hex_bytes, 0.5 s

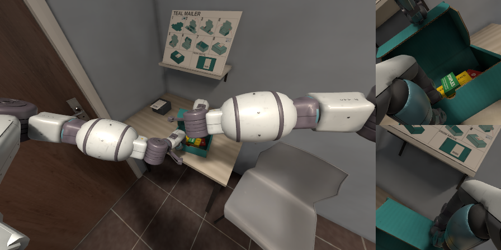R 57 424 505, 6 89 45, 31 -44 84, 0, tips 21 52 153, 30 66 155, 6 63 154. L -35 584 445, 13 94 30, -37 33 -87, 0, tips 21 -48 152, 29 -65 155, 5 -66 153. Base. Head 18 44. Camera 1425, 0 69 72, 100 0 0

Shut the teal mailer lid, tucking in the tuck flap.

7FD7EC80567B7F77F6FFF8178A47B37F87947CB8047BF7DB800800800800800800FFF800800800800800800800800800800800800800800
